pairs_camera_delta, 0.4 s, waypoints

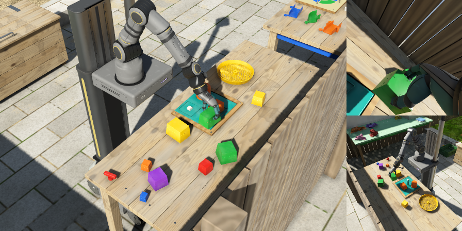R 164 -9 1750, 1 73 69, 71 48 -52, 48, tips 12 8 104, 18 69 105, 3 69 105. Base. Camera 1335, -2 -72 -69

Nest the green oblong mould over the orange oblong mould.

position x=+42 y=-92 z=+106 rotation rx=+0.4 ry=-4.4 rz=-4.5 grip=-14 thumb thumb_x=+0 thumb_y=+14 thumb_z=-1 index index_x=+0 index_y=-8 index_z=-1 middle middle_x=+0 middle_y=-6 middle_z=-1 | base forward=+0 left=+0 turn_left=+0.0
